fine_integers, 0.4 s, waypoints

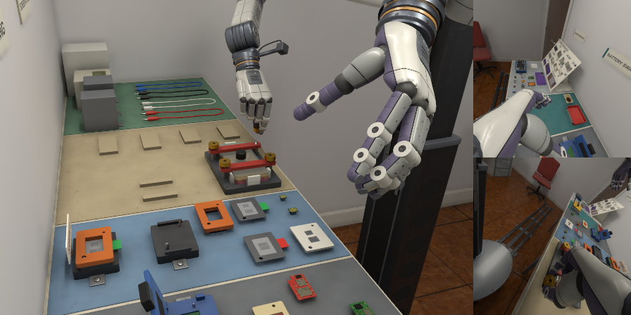R 263 -139 65, 0 0 -100, 7 100 0, 9, tips 15 30 124, 15 64 125, 7 45 63, -10 42 56, -22 41 51. L 448 428 306, 70 -12 -70, -3 -99 13, 96, tips 15 12 123, 21 -106 124, 4 -106 125, -13 -107 122, -28 -104 102. Base. Camera 674 750 480, -33 -83 -46, -93 36 3
26313,-13916,6533,1106,31396,-12,943,1513,3007,12402,1501,6441,12528,673,4459,6262,-1022,4247,5610,-2179,4139,5087,44755,42778,30580,27802,342,11452,9600,1502,1196,12309,2111,-10565,12424,397,-10618,12530,-1256,-10691,12154,-2816,-10436,10223,0,0,0

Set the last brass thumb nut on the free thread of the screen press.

28199,-10238,8246,5578,30959,17,0,1609,4183,12096,1658,5243,12198,673,4462,6254,-1022,4339,5568,-2130,4129,5077,44747,42781,30577,27803,343,11449,9600,1501,1195,12309,2112,-10563,12425,397,-10616,12531,-1258,-10692,12153,-2816,-10435,10223,2,-8,-1
